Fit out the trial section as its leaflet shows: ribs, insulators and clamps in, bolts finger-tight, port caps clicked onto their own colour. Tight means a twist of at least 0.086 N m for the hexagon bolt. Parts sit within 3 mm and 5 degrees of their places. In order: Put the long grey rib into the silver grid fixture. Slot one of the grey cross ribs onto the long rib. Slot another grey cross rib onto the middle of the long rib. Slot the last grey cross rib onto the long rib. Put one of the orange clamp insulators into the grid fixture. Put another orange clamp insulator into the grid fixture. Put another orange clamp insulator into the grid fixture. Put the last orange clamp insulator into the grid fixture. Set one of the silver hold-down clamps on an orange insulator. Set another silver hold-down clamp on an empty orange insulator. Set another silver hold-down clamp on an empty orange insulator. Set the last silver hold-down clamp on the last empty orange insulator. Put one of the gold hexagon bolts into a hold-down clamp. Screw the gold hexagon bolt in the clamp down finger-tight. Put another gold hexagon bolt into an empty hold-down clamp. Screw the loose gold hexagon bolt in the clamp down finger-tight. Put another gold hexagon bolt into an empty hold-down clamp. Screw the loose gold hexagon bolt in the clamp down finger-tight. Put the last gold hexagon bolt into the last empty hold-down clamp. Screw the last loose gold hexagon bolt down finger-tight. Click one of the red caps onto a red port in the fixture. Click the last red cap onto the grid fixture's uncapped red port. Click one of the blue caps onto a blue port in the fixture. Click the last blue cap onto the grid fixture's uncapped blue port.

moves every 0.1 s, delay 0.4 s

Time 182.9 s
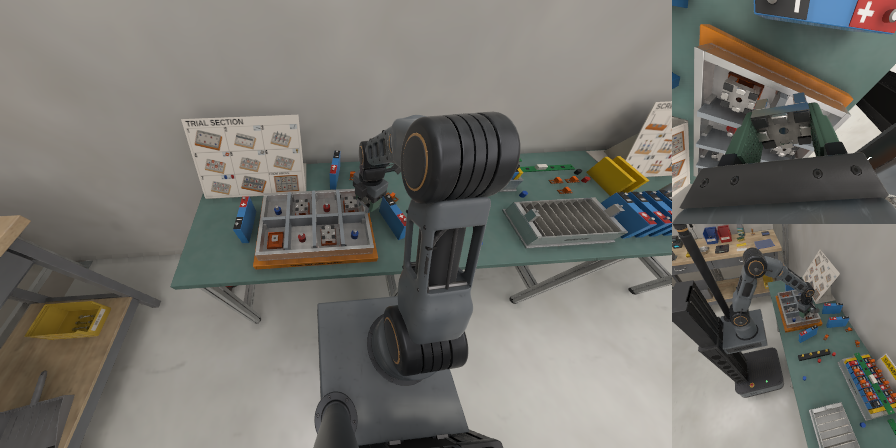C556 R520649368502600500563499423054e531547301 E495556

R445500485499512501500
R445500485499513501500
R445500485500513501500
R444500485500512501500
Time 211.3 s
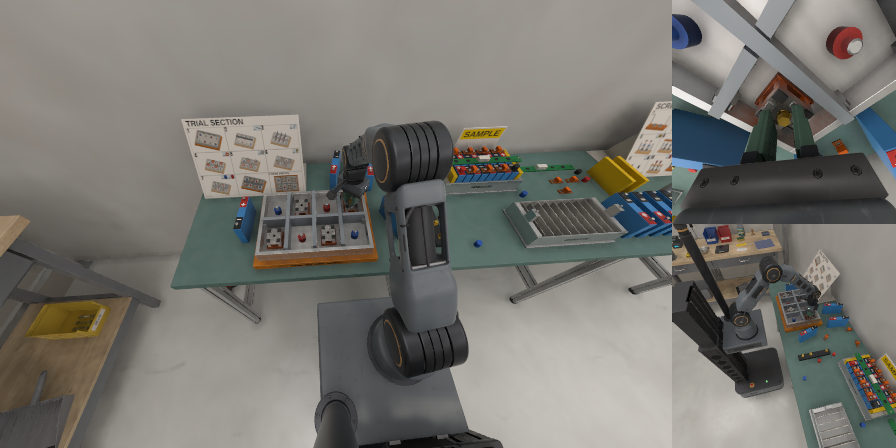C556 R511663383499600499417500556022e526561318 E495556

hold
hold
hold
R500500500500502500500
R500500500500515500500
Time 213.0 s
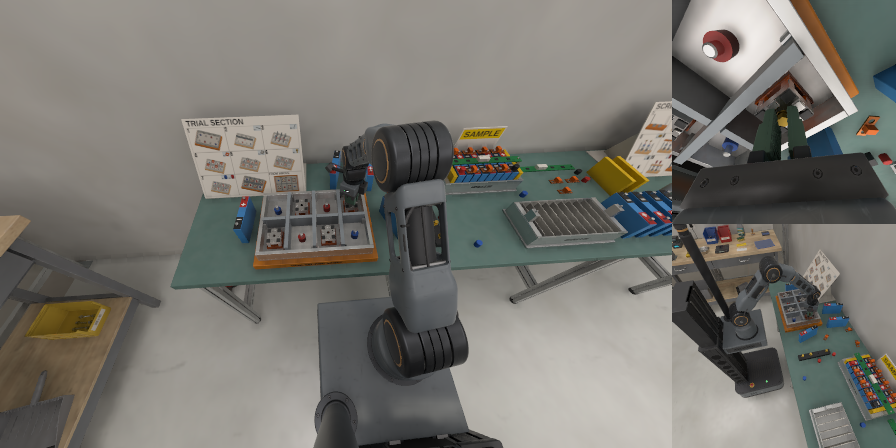C556 R511663383500600499553501585012e526561318 E495556

R500499501500557500500
R501499501500557500500
R501499501500558500500
R501499501500558500500
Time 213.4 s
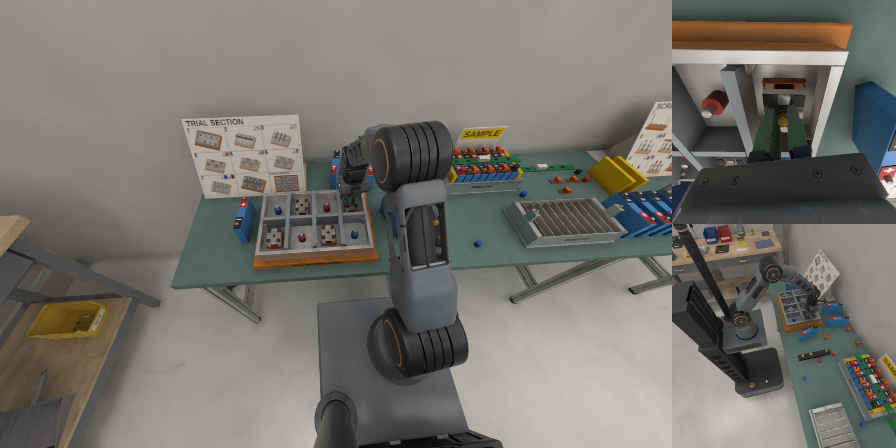C556 R511663383500600499599500517012e526561318 E495556

R501499501500557500500
R501499501500557500500
R501499501500558500500
R501499501500558500500
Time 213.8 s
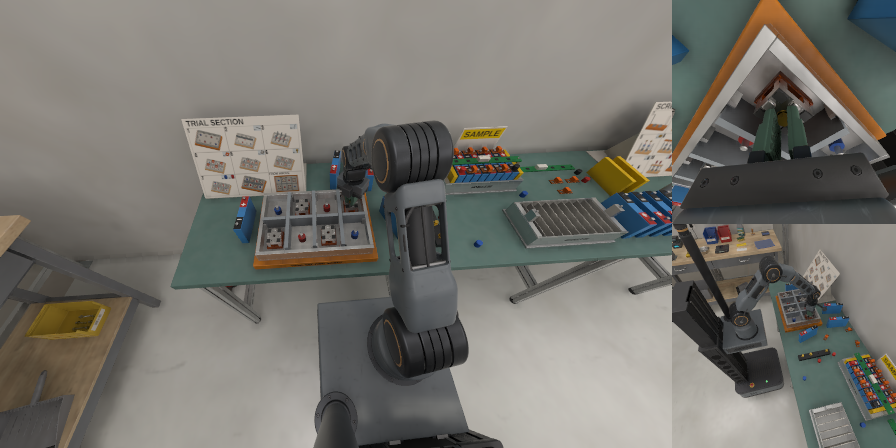C556 R511663383500600499579500438012e526561318 E495556

R501499501500557500500
R501499501500557500500
R501499501500557500500
R501499500499554500500
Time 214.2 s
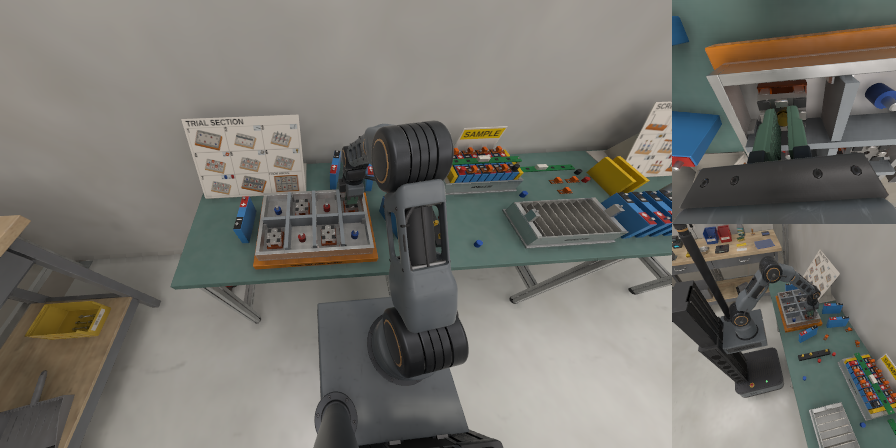C556 R511663383499600499507499400012e526561318 E495556

R501499500499547500500
R501499500500530500500
R501499500500513500500
hold
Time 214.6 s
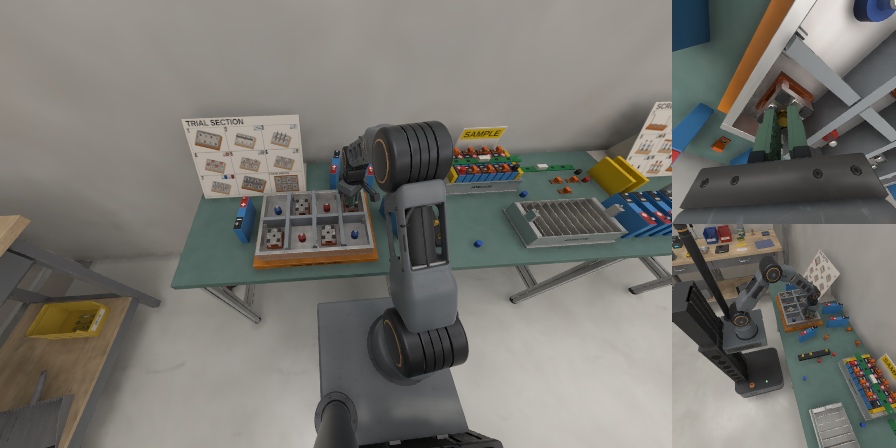C556 R511663383499600500432499427012e526561318 E495556

hold
R501499500500499499510
hold
hold
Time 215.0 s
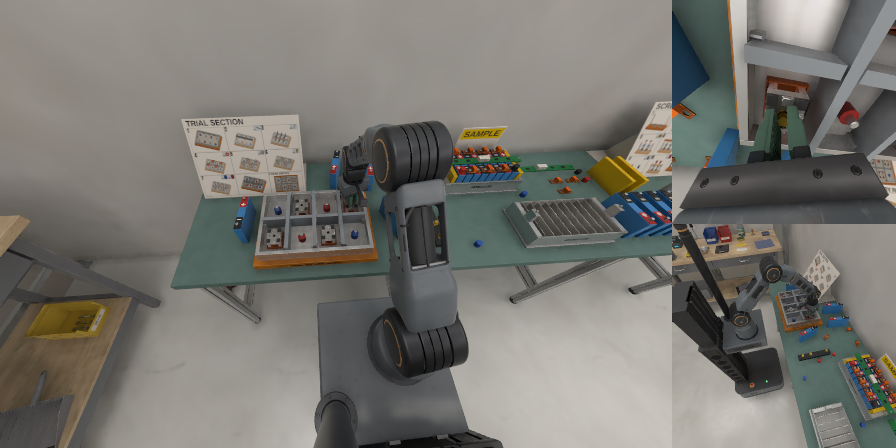C556 R511663383499600499410499456012e526561318 E495556

hold
hold
hold
R500500500500499500500
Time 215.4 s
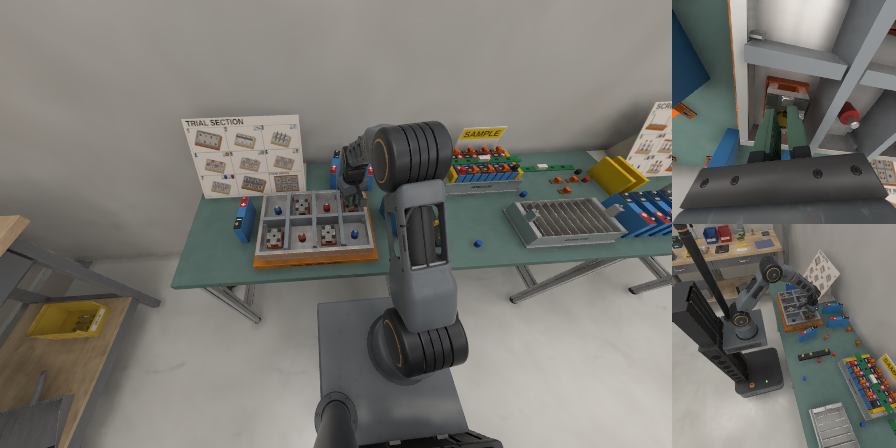C556 R511663383500600499410500456012e526561318 E495556

R500500500500493500500
R500500500500486500500
R500500500500477500500
R500500500500470500500
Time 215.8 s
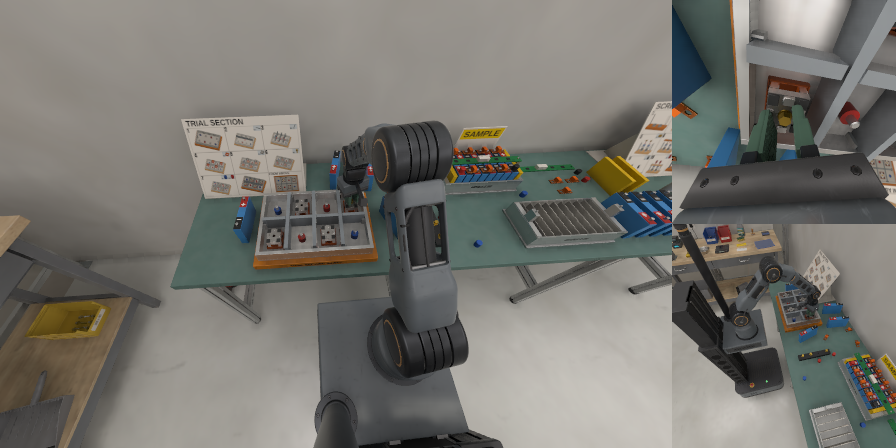C556 R511663383500600499410500456022e526561318 E495556

R500500500500459500500
R500500500500449500500
R500500500500444500500
R500500500500443500500
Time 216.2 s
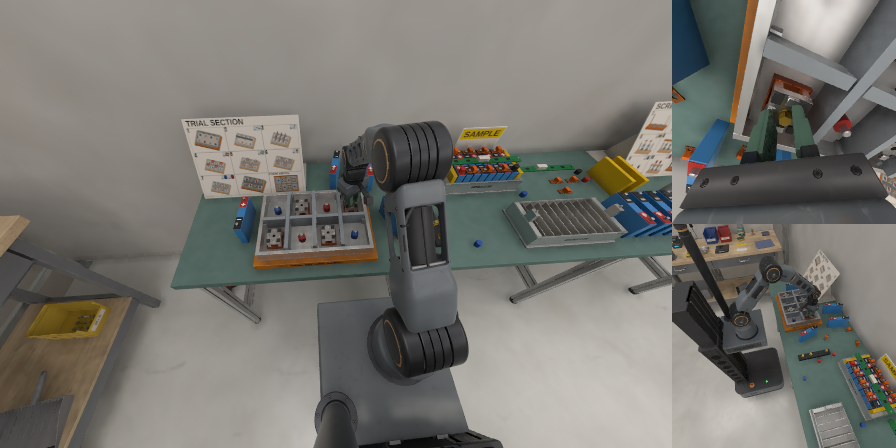C556 R511663383500600499424500435022e526561318 E495556

R500500500500442500500
R500500500500443500500
R500500500500443500500
R500500500500442500500
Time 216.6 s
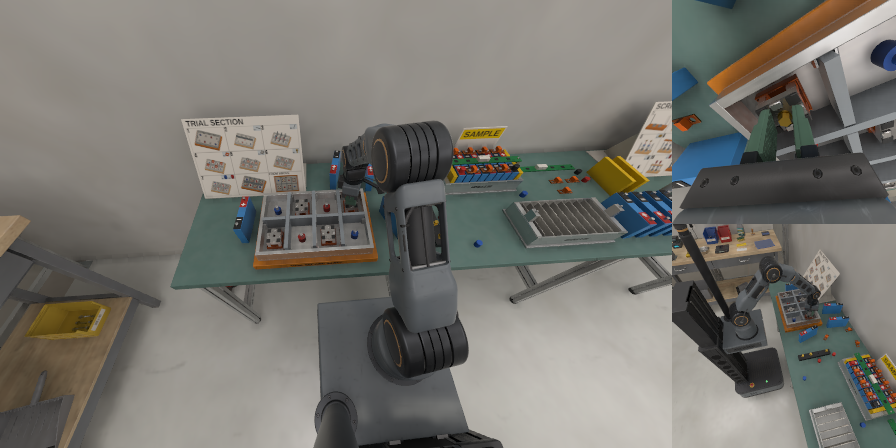C556 R511663383500600500487500401022e526561318 E495556

R500500500500443500500
R500500500500443500500
R500500500500442500500
R500500500500442500500
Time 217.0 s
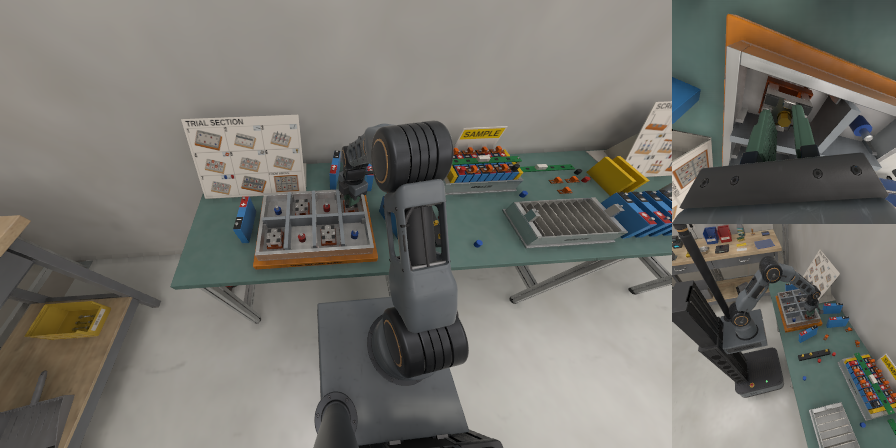C556 R511663383500600500565500424022e526561318 E495556

R500500500500443500500
R500500500500443500500
R500500500500442500500
R500500500500442500500
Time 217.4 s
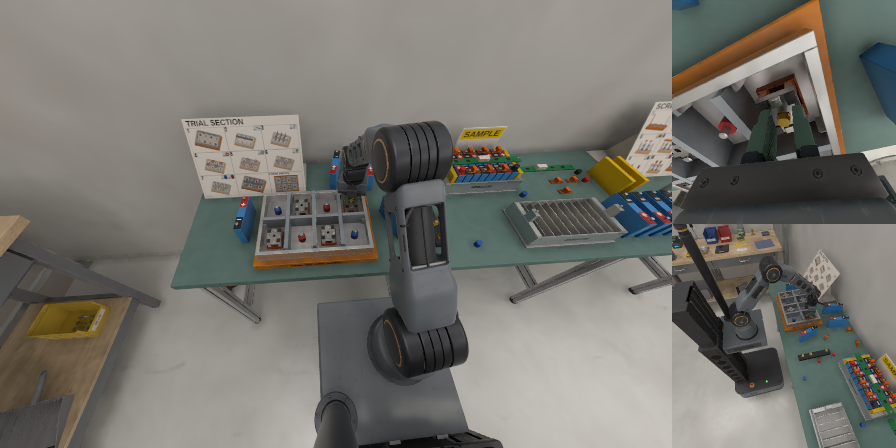C556 R511663383500600500600500497022e526561318 E495556

R501500500500442500500
R501500500500443500500
R500500500500443500500
R500500500501443500500
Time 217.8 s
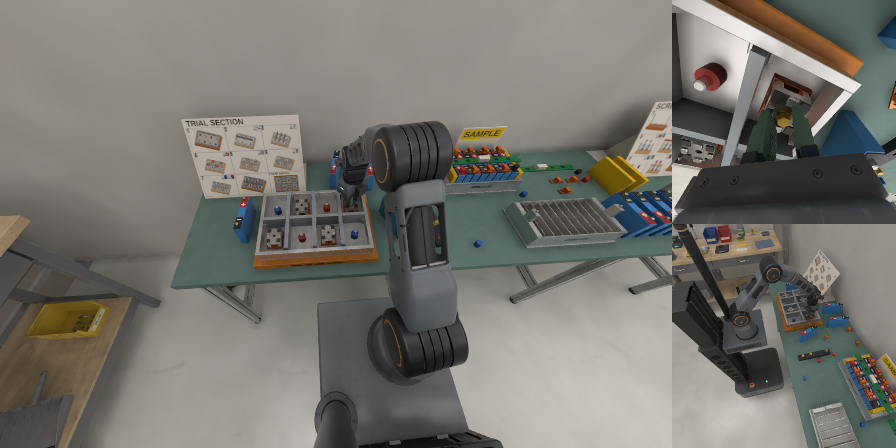C556 R511663383499600499569501572022e526561319 E495556

R500500500501442500500
R500499500500443500500
R500499500500450500500
R500500500500460500500
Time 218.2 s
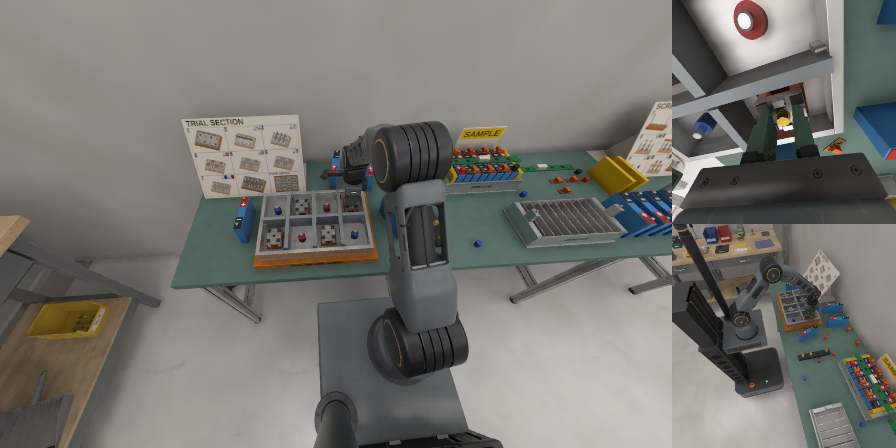C556 R511663383500600499493501600022e526561319 E495556

R500500500500475500500
hold
hold
R500500500500500500478
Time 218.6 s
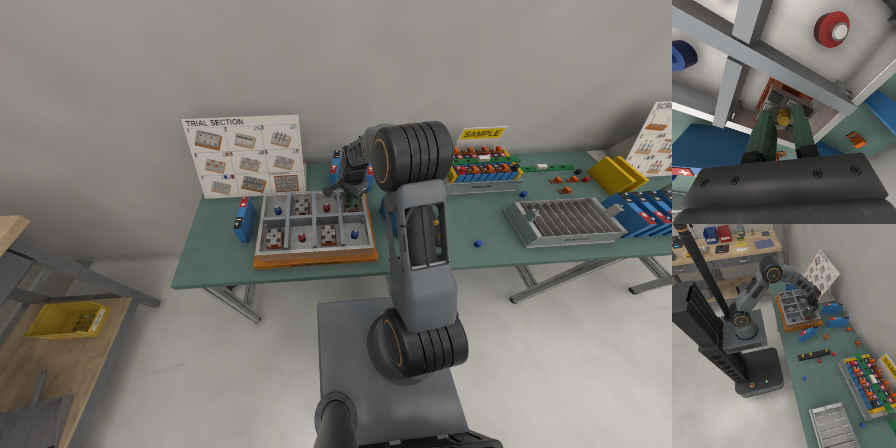C556 R511663383500600499426500567022e526561319 E495556

hold
hold
hold
hold
hold
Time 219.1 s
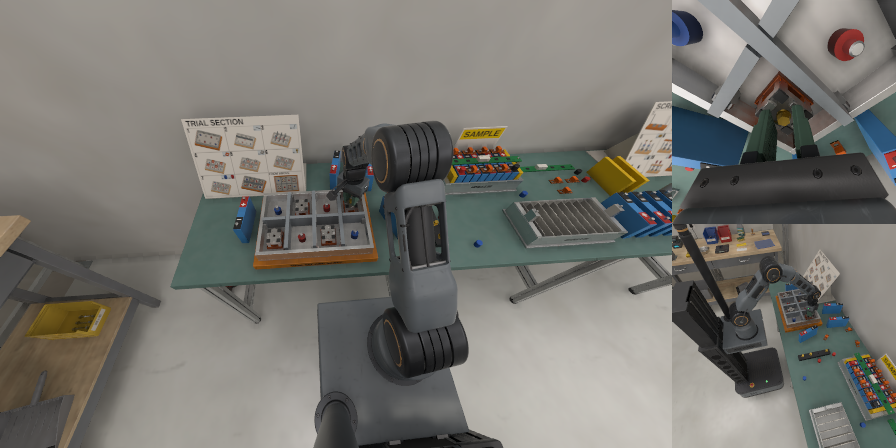C556 R511663383500600499417500555022e526561319 E495556

R500500500500502500500
R500500500500515500500
R500500500500532500500
R500500500500545500500
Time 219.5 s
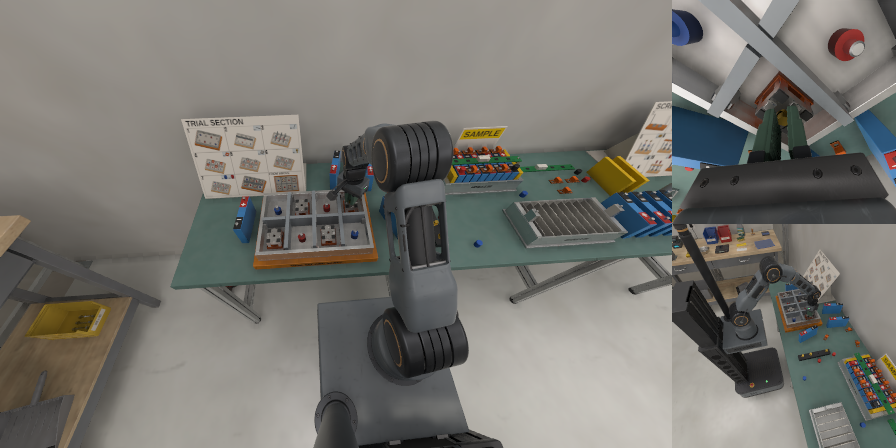C556 R511663383500600499417500555012e526561319 E495556

R500500500500553500500
R500500500500557500500
R500500500500557500500
R500500501500557500500
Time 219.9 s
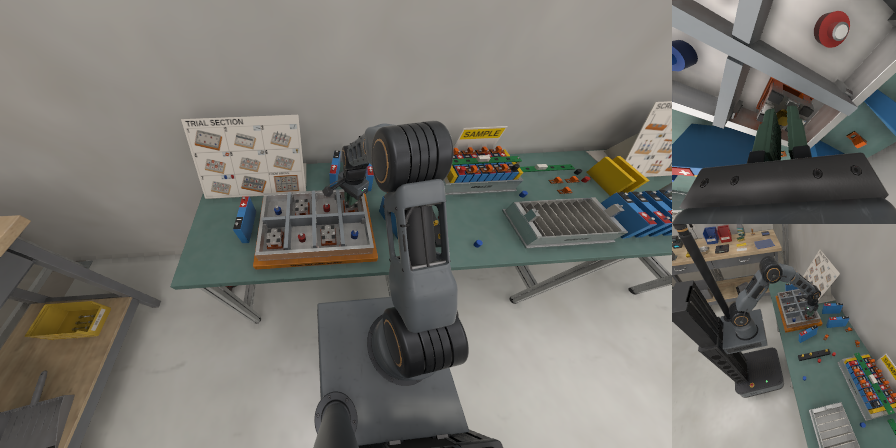C556 R511663383500600499437500578012e526561319 E495556

R500500501500558500500
R500500501500558500500
R500500501500557500500
R500500501500557500500
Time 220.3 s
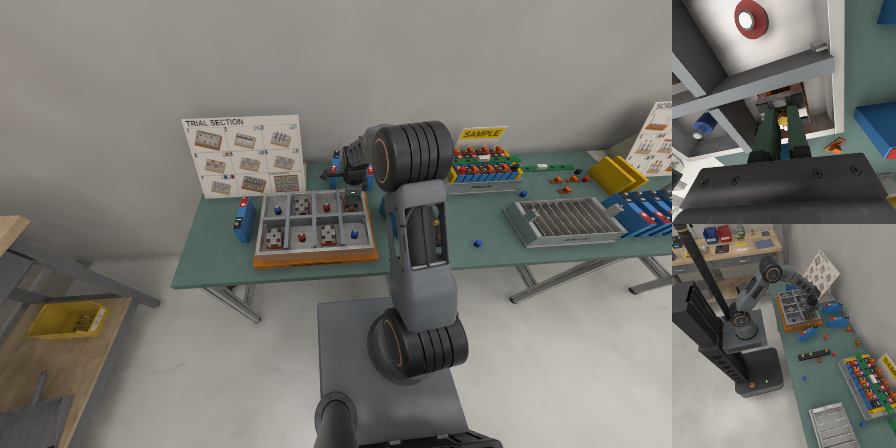C556 R511663383500600499513501599012e526561318 E495556

R500500501500558500500
R500500502500558500500
R500500502500557500500
R500500502500557500500
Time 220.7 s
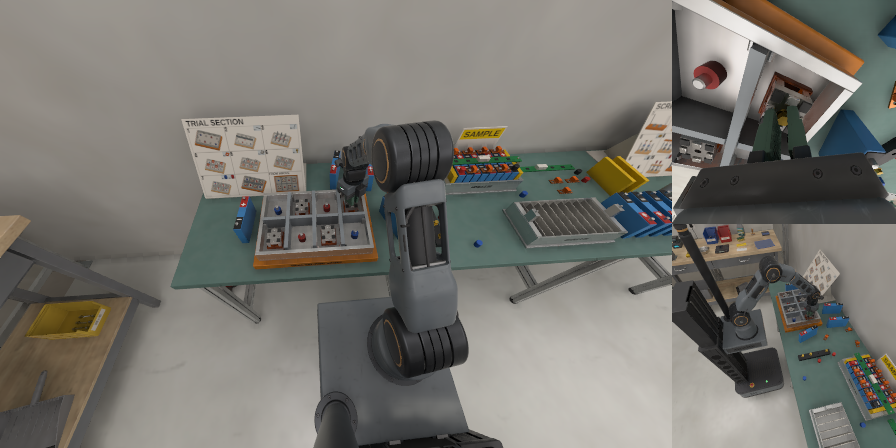C556 R511663383500600499583500556012e526560319 E495556

R501500502500558500500
R501499502500558500500
R501499502500558500500
R501499501501557500500
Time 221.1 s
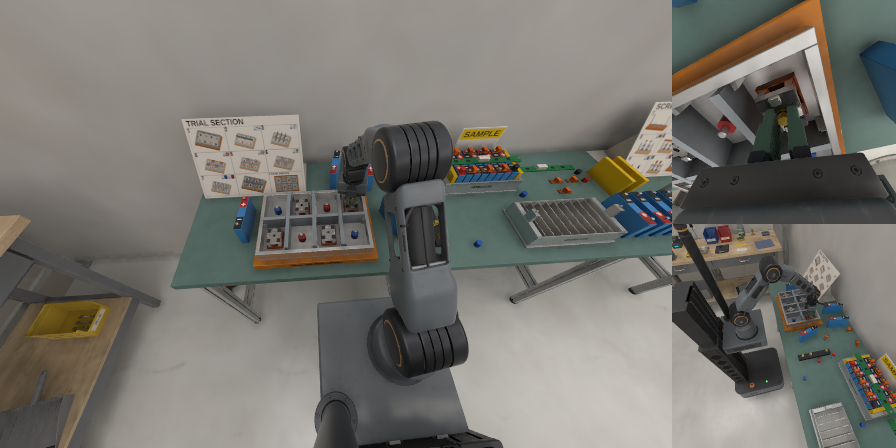C556 R511663383500600499597500476012e526561319 E495556

R501499501501557500500
R502499501500558500500
R502499501500558500500
R502499501500558500500
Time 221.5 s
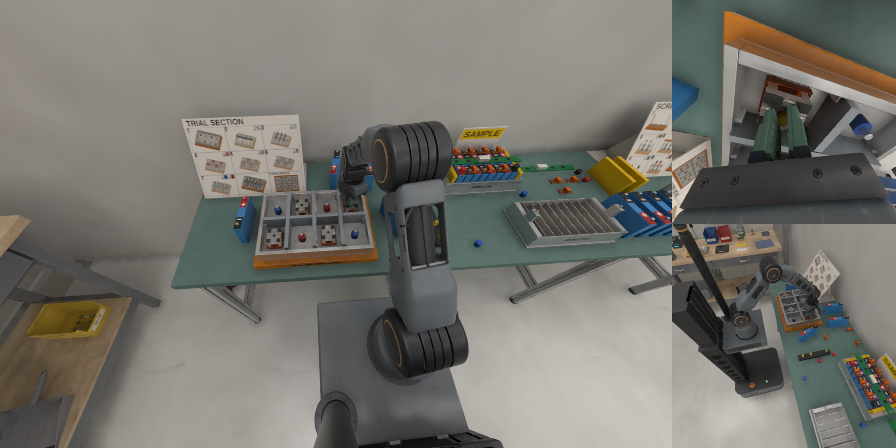C556 R511663383499600499547499412012e526561319 E495556

R502499500500557499500
R502499500499553499500
R501499500499547500500
R501499500500531500500
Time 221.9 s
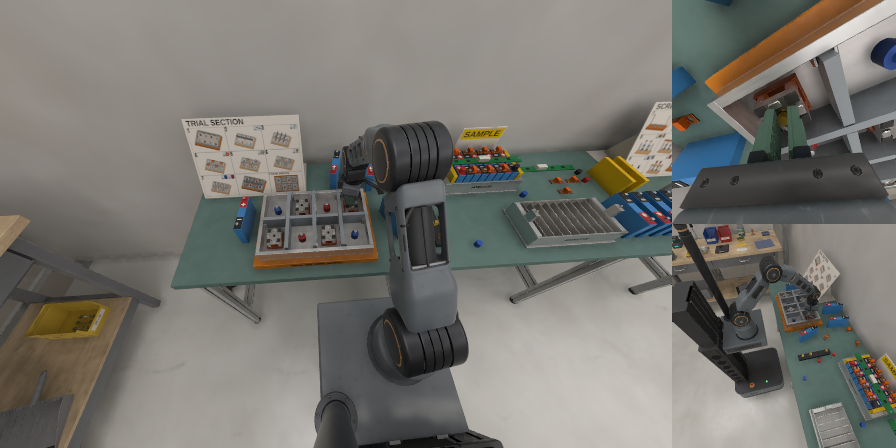C556 R511664383499600499467499406012e526561318 E495556

hold
hold
R501499500500500500500
R501499500500500500510
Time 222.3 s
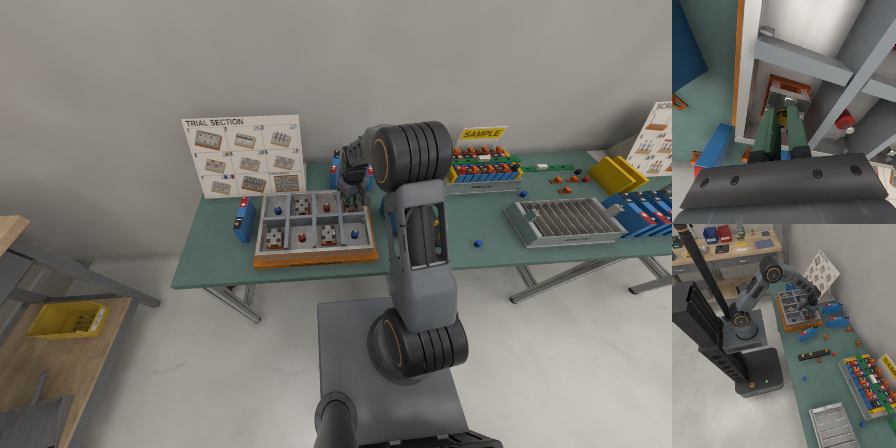C556 R511664383499600499413499452012e526561319 E495556

hold
hold
hold
hold
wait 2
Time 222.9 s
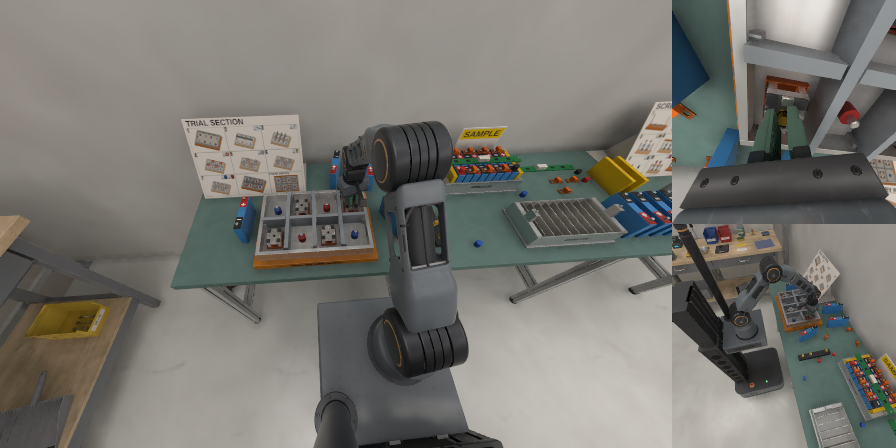C556 R511664383499600499410499456012e526561319 E495556

R500500500500494500500
R500501500500486500500
R500501500500477500500
R500500500500469500500
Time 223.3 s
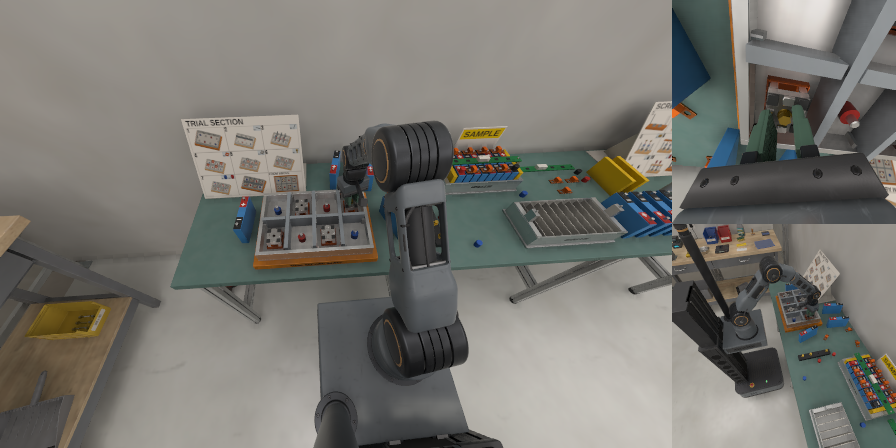C556 R511663383499600499410499456022e526561319 E495556

R500500500500459500500
R500500500500449500500
R500500500500444500500
R500500500501443500500
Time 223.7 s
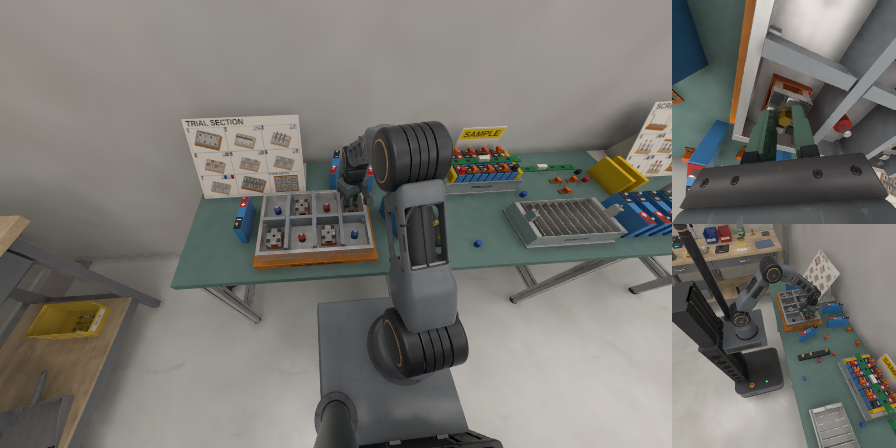C556 R511664383499600499424499436022e526561319 E495556

R500500500501443500500
R500500500500442500500
R500500500500442500500
R500500500500443500500
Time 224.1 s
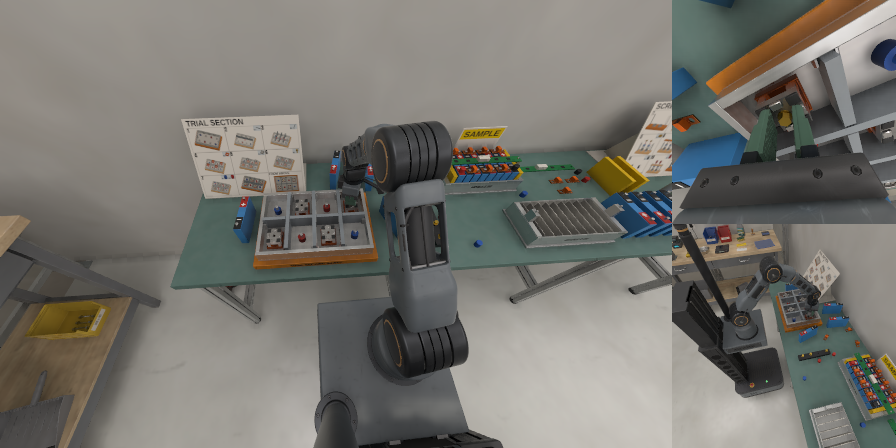C556 R511664383500600499487499401022e526561319 E495556

R501500500500443500500
R500500500500442500500
R500500500500442500500
R500500500500443500500
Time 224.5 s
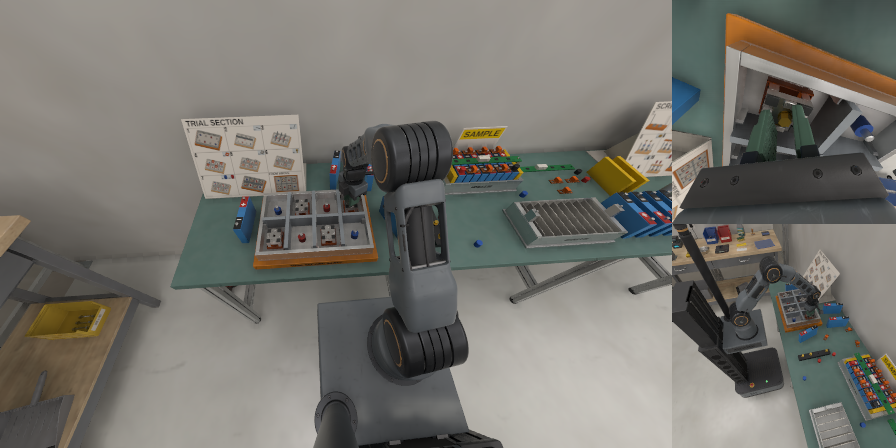C556 R511664383500600500565500424022e526561319 E495556

R500500500500442500500
R500500500500442500500
R500500500500443500500
R500500500501443500500
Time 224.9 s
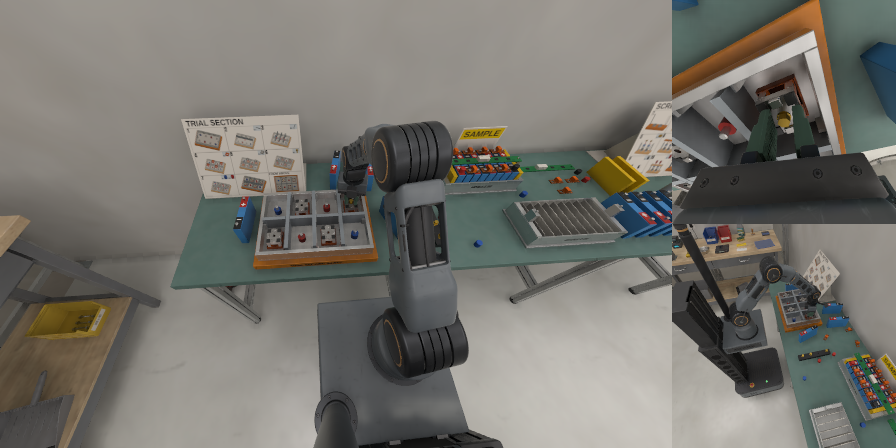C556 R511664383500600499600500497022e526561319 E495556

R500500500501442500500
R500499500500442500500
R500499500500443500500
R500500500500442500500
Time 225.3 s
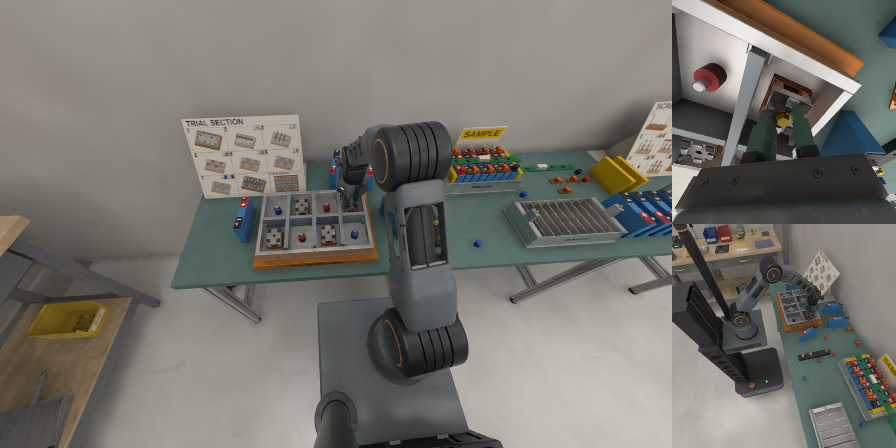C556 R511664383500600499570501572022e526561319 E495556

R501500500500442500500
R500500500500443500500
R500500500501450500500
R500500500501460500500
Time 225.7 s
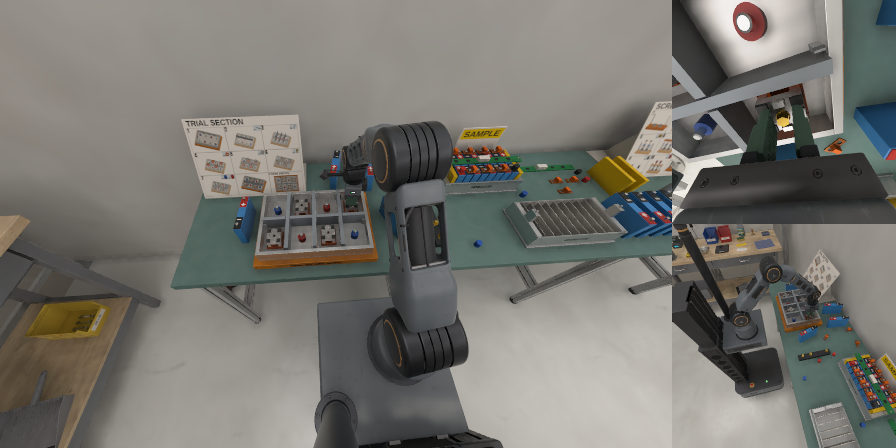C556 R511664383499600499493501600022e526561319 E495556

R500500500500476500500
hold
hold
R500500500500500500478
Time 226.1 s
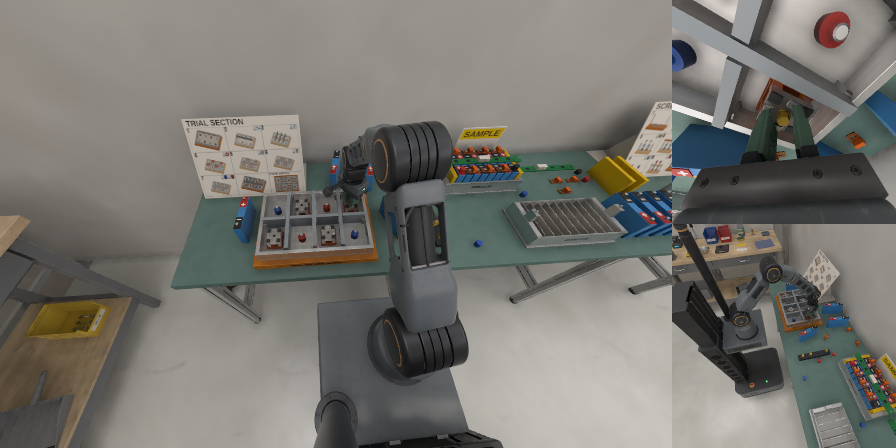C556 R511664383500600500426500567022e526561319 E495556

hold
hold
hold
hold
hold
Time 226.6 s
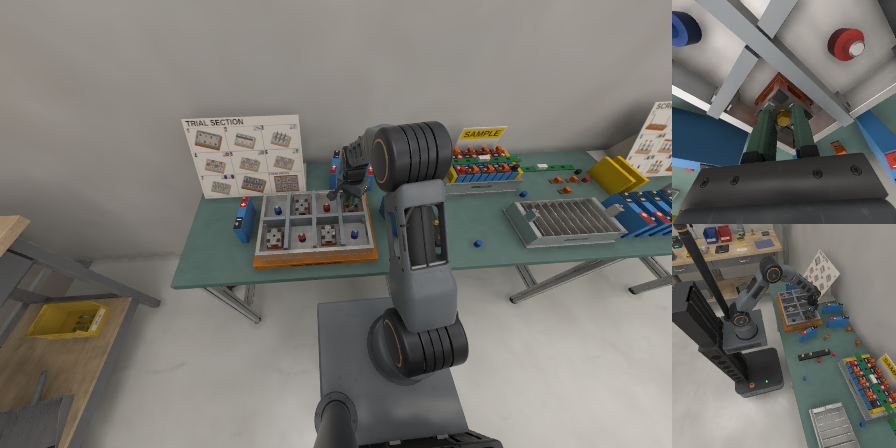C556 R511664383500600499417500556022e526561319 E495556

R500500500500502500500
R500500500500518500500
R500500500500538500500
R500500500500551500500
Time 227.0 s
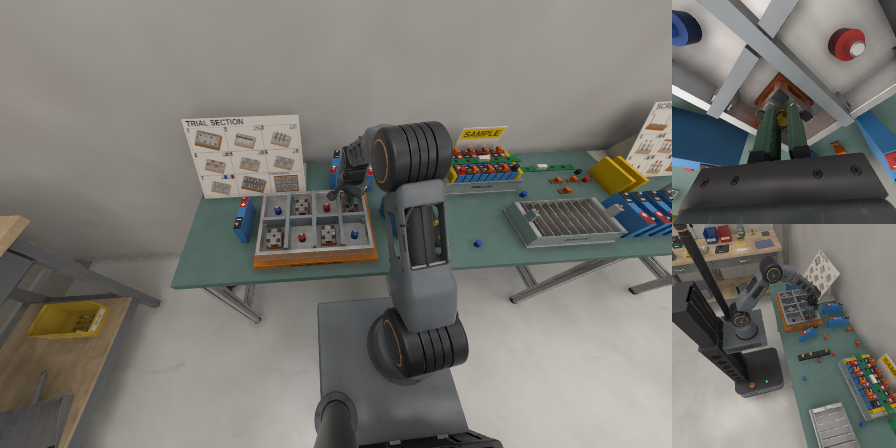C556 R511664383500600499417500556012e526561319 E495556

R500500500500556500500
R500500500500557500500
R500499500500558500500
R500499501500558500500
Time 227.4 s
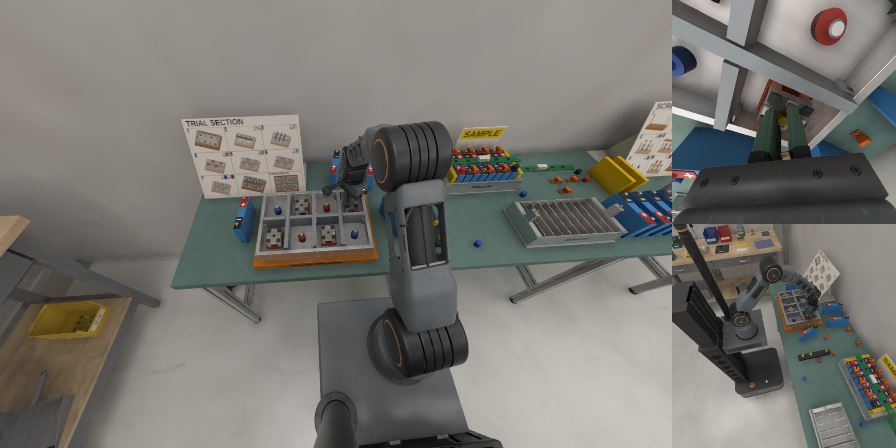C556 R511664383500600499442500581012e526561319 E495556

R500499501500557500500
R500499501500557500500
R500499501500558500500
R500499501500557500500
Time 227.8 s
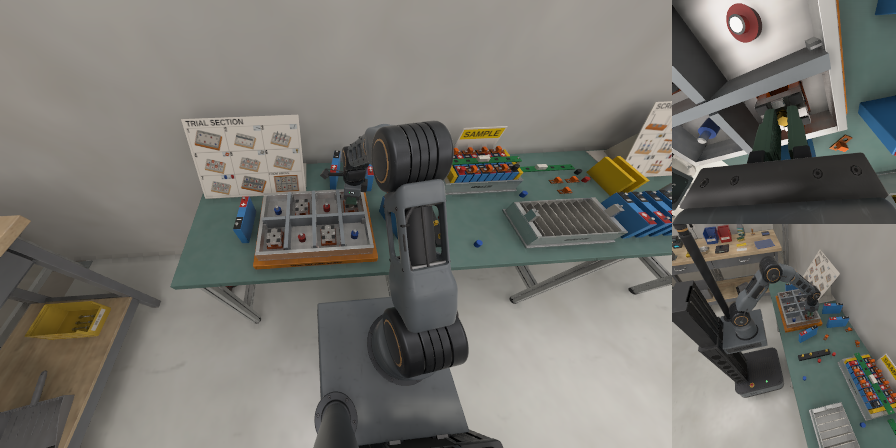C556 R511664383500600499522501598012e526561319 E495556

R500499502500557500500
R500499502500558500500
R500499502500558500500
R500499502500558500500
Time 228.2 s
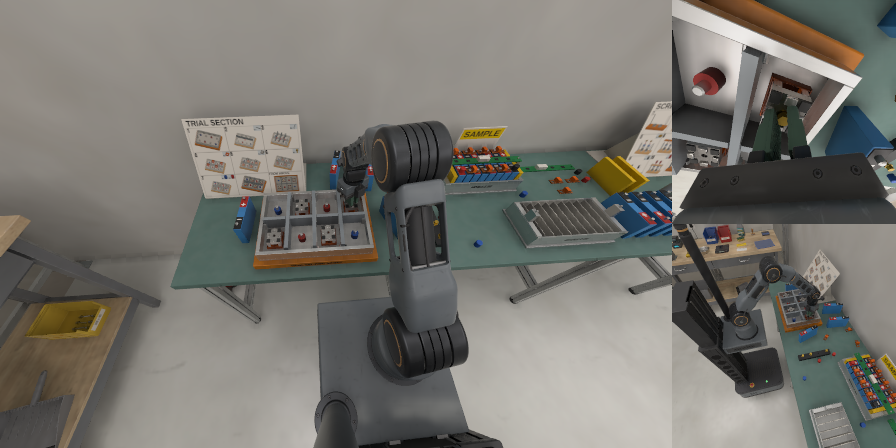C556 R511664383500600499587500550012e526561319 E495556

R501499502500557500500
R501499502501557500500
R501499502501558500500
R501499501500558500500
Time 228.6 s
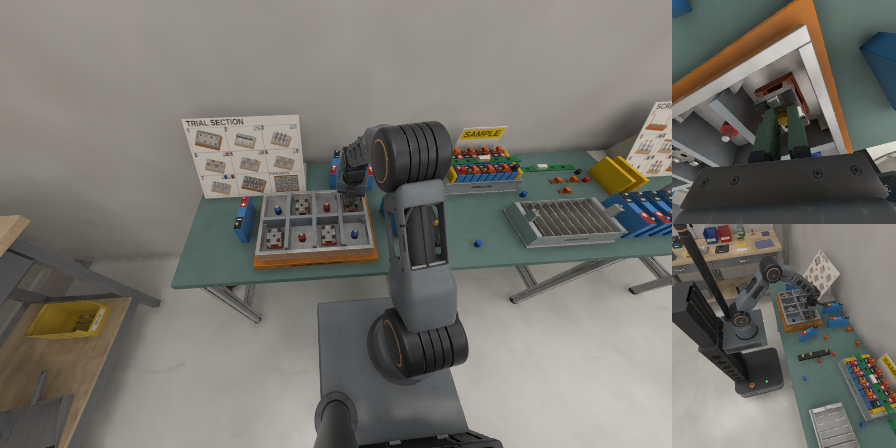C556 R511664383500600499595500469012e526561319 E495556

R501499501500557500500
R502499501500556500500
R502499501500554499500
R502499501500547499500
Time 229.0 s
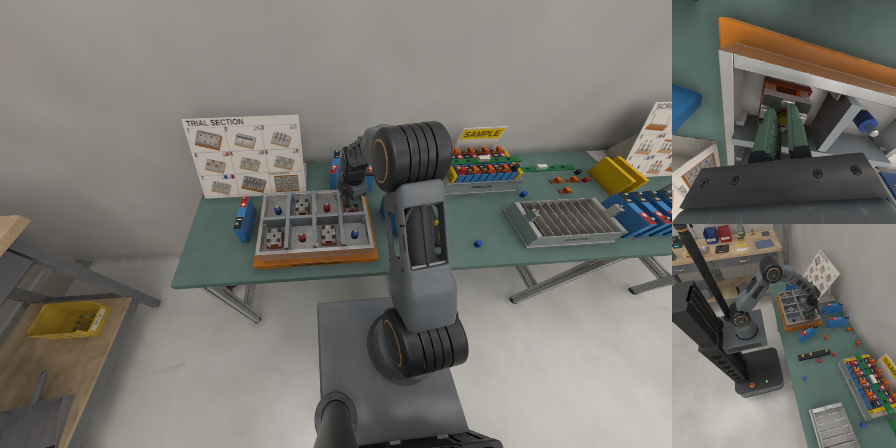C556 R511664383499600499541499409012e526561319 E495556

R502499500500539500500
R501499500500529500500
R501499500500521500500
R501499500500513499500
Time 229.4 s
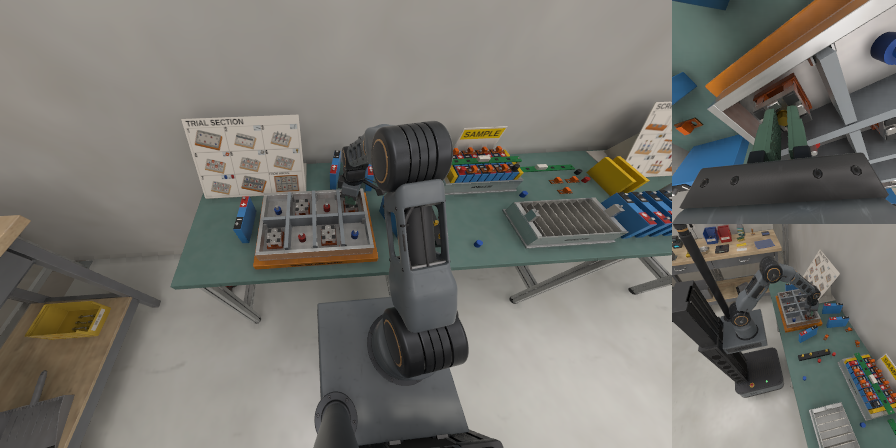C556 R511664383500600499463499407012e526561319 E495556

hold
hold
R501499500500500500512
hold
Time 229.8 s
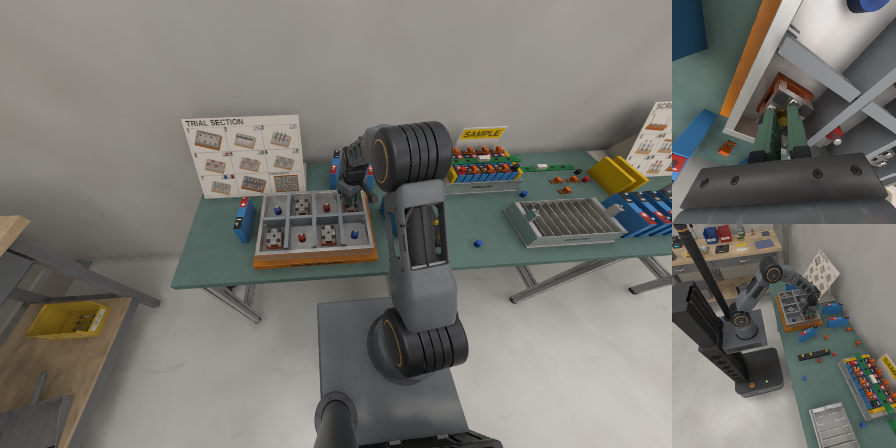C556 R511664383499600499431499427012e526561319 E495556

hold
hold
hold
R500500500
R500499500
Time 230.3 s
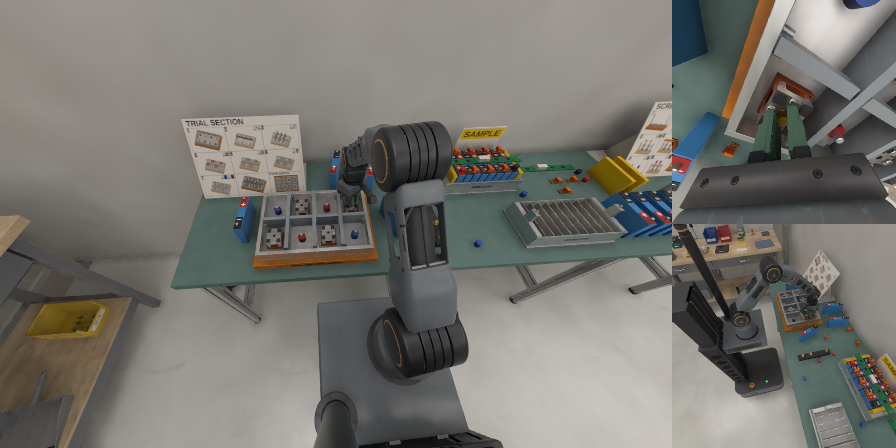C556 R511664383500600500430499429014e526561319 E495556

R502491500500499500500
R504481501500497500506
R515476502500487500500
R528477504500476500500
R537484505500468500500
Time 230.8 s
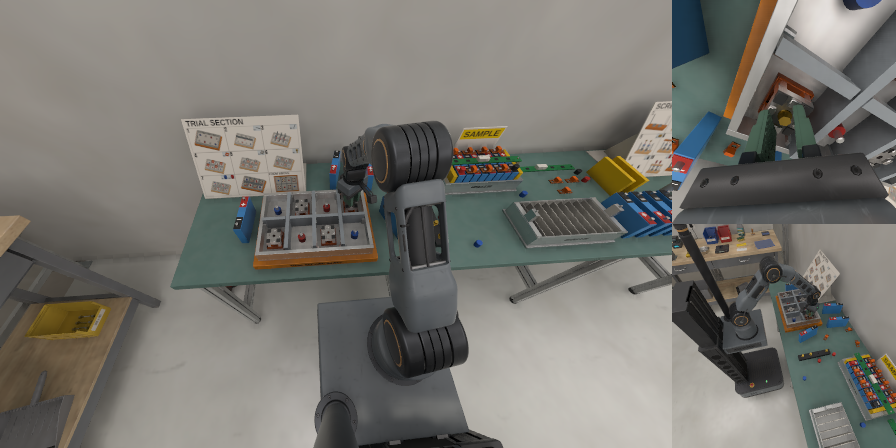C556 R511664383500600499430499429024e526561319 E495556

R540490505500465500500
R540496505500465499500
R540499505500465499500
R541501505500464499500
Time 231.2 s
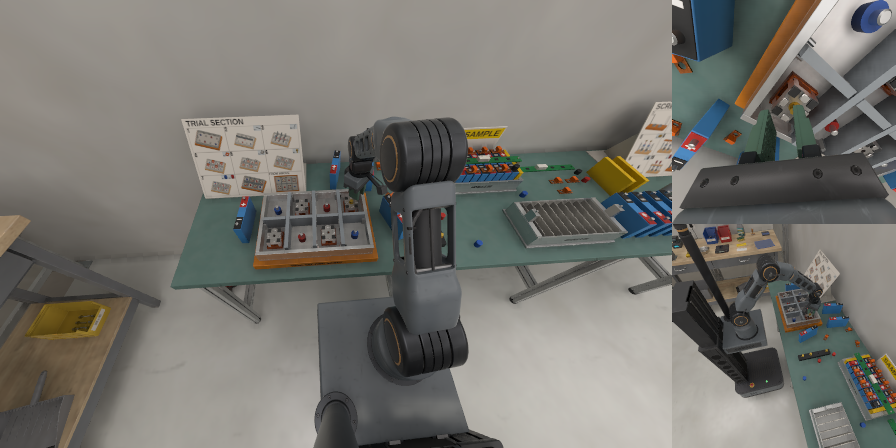C556 R517655384500600500444499417027e529557315 E495556

R541500506500464499500
R540500506500465500500
R540500505500465500500
R540500505500464499500
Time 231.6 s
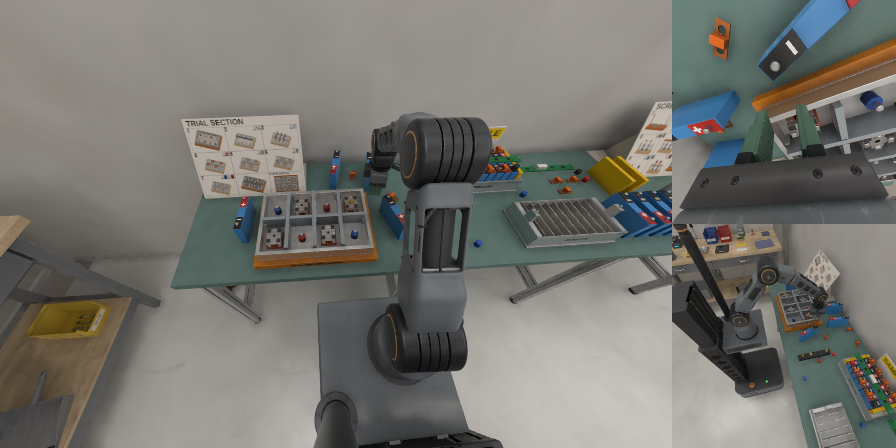C556 R534652387500600500491500400030e536556315 E495556

R540500505500464499500
R540500506500465499500
R541500506500465500500
R540502505500465500500
